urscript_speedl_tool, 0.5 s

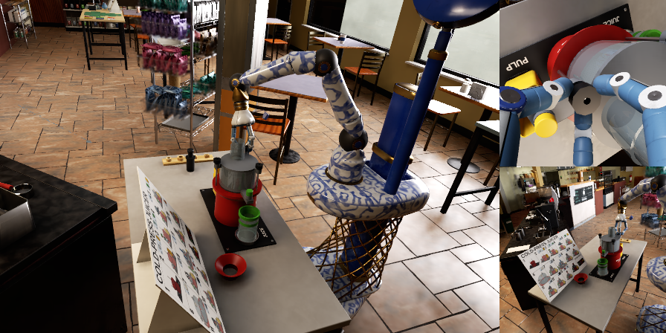R 42 608 1209, 20 91 -35, -52 -21 -83, 22, tips 0 -18 146, 19 9 146, -15 9 146. Base. Camera 878, 4 50 87, 100 -9 0

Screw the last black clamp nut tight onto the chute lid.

speedl(in_tool([0.002, -0.001, 0.000, -0.70, -0.42, 1.83]), a=5)
rq_move(244)
set_thumb([0.000, 0.006, -0.004])
set_index([-0.009, -0.003, -0.005])
set_middle([0.007, -0.006, -0.005])
set_base([0.000, 0.000, 0.000])
